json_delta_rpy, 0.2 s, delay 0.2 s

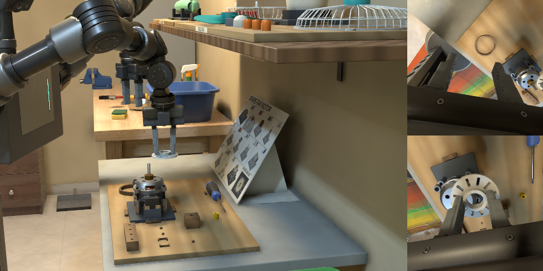R 502 -17 183, 1 0 -100, 97 25 1, 34. L 361 183 282, 1 0 -100, 76 -65 0, 55. Base. Camera 822 -1457 558, -14 96 -22, 99 14 -1

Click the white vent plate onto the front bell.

{"right": {"position": {"x": -7.8, "y": -9.8, "z": -11.9}, "rotation": {"roll": -0.3, "pitch": 0.1, "yaw": -0.7}, "grip": 0.19}}
